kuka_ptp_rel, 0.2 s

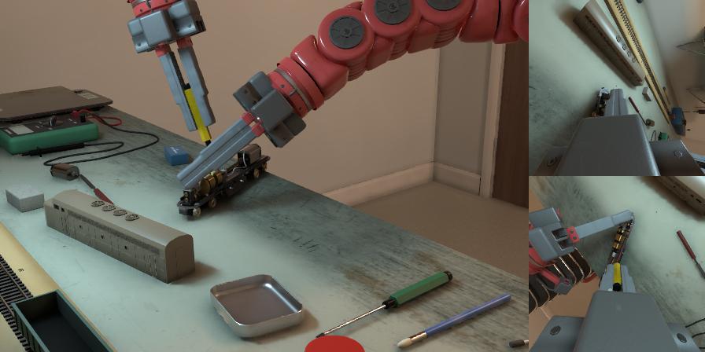R joints -9 31 20 -8 8 -26 -76, 597 -256 944, -15 30 -94, 66 -68 -32, 10. L joints -28 9 -10 15 -48 -13 110, 654 -185 899, 79 -22 -57, 43 -45 78, 0. Torso joints 829. Camera 991 447 1140, -54 -78 -32, -82 58 -3

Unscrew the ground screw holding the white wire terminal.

R: PTP_REL {A1 -0.30, A2 0.32, A3 0.25, A4 -0.35, A5 -0.67, A6 0.23, A7 0.09}
R: GRIP(0.5)
